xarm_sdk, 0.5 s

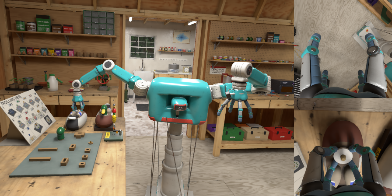R 16 -788 95, 0 2 -100, 50 86 2, 41, tips 0 -27 123, 27 0 123, 0 28 122, -27 0 122. L 509 249 301, 1 0 -100, 0 -100 0, 126, tips 0 73 123, 73 0 123, 0 -73 123, -73 0 123. Base. Camera 1424 -65 569, -97 -11 -23, -13 99 4
right.set_servo_cartesian([16.3, -787.7, 94.9, 179.0, -0.3, 149.7])
right.set_gripper_position(280)
right.move_thumb(0.0, -27.1, 122.5)
right.move_index(27.4, 0.0, 122.8)
right.move_middle(0.0, 27.8, 122.5)
right.move_ring(-27.5, 0.0, 122.4)
left.set_servo_cartesian([508.6, 248.5, 300.5, -180.0, -0.3, 0.0])
left.set_gripper_position(850)
left.move_thumb(0.0, 72.7, 123.1)
left.move_index(72.8, 0.0, 123.1)
left.move_middle(0.0, -72.8, 123.1)
left.move_ring(-72.8, 0.0, 123.1)
base.move(0.0, 0.0, 0.0)

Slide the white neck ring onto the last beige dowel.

right.set_servo_cartesian([16.5, -788.0, 94.9, 179.0, -0.3, 149.7])
right.set_gripper_position(345)
right.move_thumb(0.0, -32.0, 122.7)
right.move_index(32.3, 0.0, 123.1)
right.move_middle(0.0, 32.2, 122.7)
right.move_ring(-31.9, 0.0, 122.7)
left.set_servo_cartesian([508.7, 248.5, 300.5, -180.0, -0.3, 0.0])
base.move(0.1, 0.0, 0.0)
